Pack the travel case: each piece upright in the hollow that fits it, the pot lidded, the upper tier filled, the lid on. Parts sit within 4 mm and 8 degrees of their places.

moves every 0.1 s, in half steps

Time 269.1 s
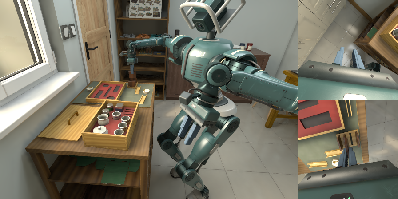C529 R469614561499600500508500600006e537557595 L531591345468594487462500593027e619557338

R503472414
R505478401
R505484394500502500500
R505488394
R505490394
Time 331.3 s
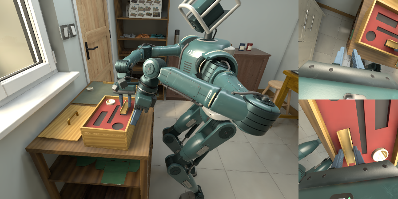C529 R471616438499600500401499513031e496561510 L489594374466594499497501600026e569559336

hold
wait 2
R501502502
R501504502
R501508502
R501510502
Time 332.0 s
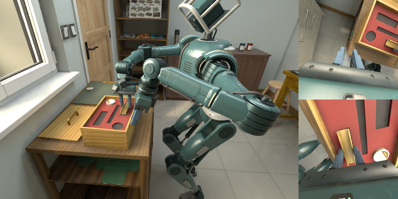C529 R471617439499600500401499513031e496562510 L489594374466594499497500600026e569559336

R500510500
R500508500
R500508500
R500510500
hold
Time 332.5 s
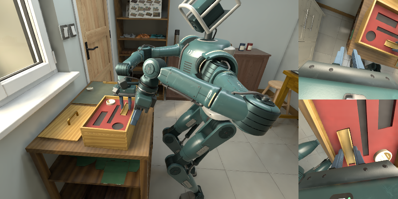C529 R471620439499600500401499513031e496563510 L489594374466594499497500600026e569559336

R500500500
hold
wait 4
R500500500500500500510
R500500500500500500505
hold
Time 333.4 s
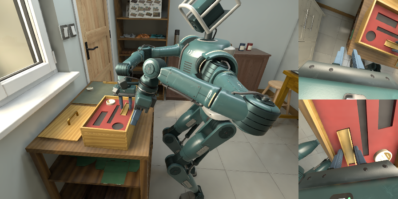C529 R472620439499600500401499513036e496563510 L489594374466594499497500600026e569559336

hold
R500498500
R500484500
R500468500
R500454500
R500448500
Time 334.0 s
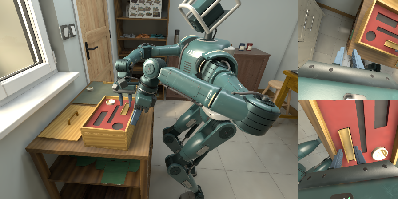C529 R472614439499600500401499513036e495560510 L489594374466594499497500600026e569559336

R500454500
R500468500
R500482500
hold
hold
